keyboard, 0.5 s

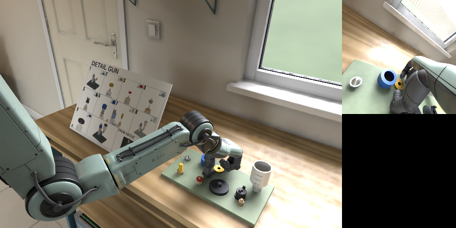R 170 555 617, 4 100 3, 84 -5 54, 25, tips 22 26 128, 22 87 130, 8 53 90, -14 49 80. Camera 565, 1 49 87, 100 -2 0

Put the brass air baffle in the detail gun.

> f1 w1 x8 thumb 1 5 -1 index 1 -7 0
